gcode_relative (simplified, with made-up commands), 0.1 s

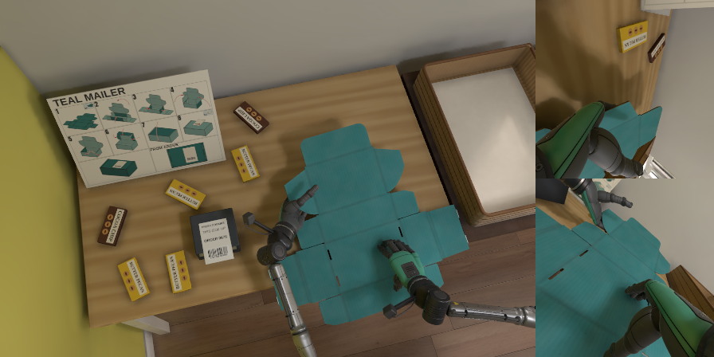R 494 96 817, 17 4 -98, 95 25 18, 96, tips 15 -12 123, 21 106 124, 4 106 125, -13 107 122, -28 104 102. L 704 306 916, 65 -71 27, -49 -12 87, 80, tips 15 1 125, 21 -95 126, 4 -95 125, -12 -95 122, -28 -96 107. Base. Camera 252 442 2121, 37 -2 -93, -5 -100 0

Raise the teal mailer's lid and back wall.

T1 G91 G1 X0.5 Y0.5 Z1.7 A-0.5 B2.0 C0.0 S96.0
T2 G91 G1 X-1.8 Y-0.6 Z1.8 A0.6 B-1.1 C-0.1 S80.6
